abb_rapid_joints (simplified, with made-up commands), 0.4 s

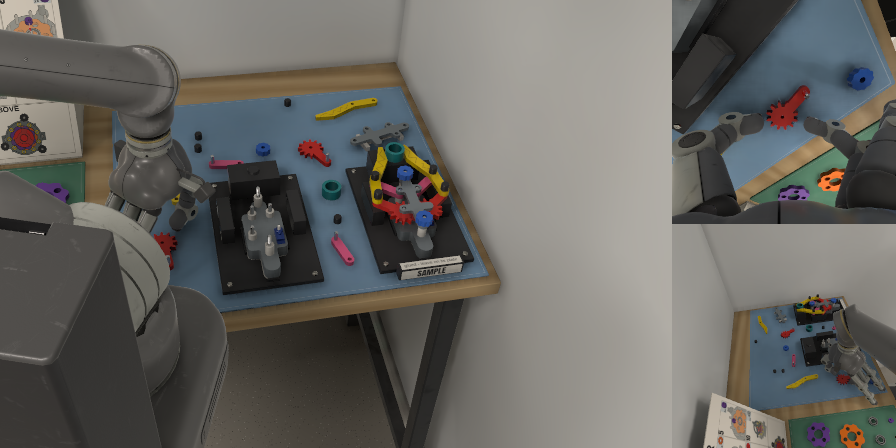R joints -78 71 -79 138 59 84 124, 393 69 822, -4 2 -100, -90 43 5, 50, tips 0 -38 160, 30 125 156, 0 35 161, -30 124 157. Torso joints 734. Base. Camera -352 -259 1658, 70 6 -71, 14 -99 5
MoveAbsJ [-77.9,70.6,-78.8,138.4,59.2,83.6,124.3], v10, fine, tool0;
g_MoveTo 49.8;
Set_thumb [0.0,-37.7,159.5];
Set_index [30.3,125.1,156.4];
Set_middle [0.0,35.4,161.4];
Set_ring [-30.3,124.0,157.3];
Set_torso [733.7];
Set_base [0.0,0.0,0.0];

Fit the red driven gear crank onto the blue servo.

MoveAbsJ [-77.3,71.8,-76.9,138.3,61.7,83.1,123.8], v40, fine, tool0;
g_MoveTo 50.0;
Set_thumb [0.0,-37.6,159.6];
Set_index [30.3,125.7,156.2];
Set_middle [0.0,35.8,161.5];
Set_ring [-30.3,123.7,157.4];
Set_base [0.1,0.0,0.0];
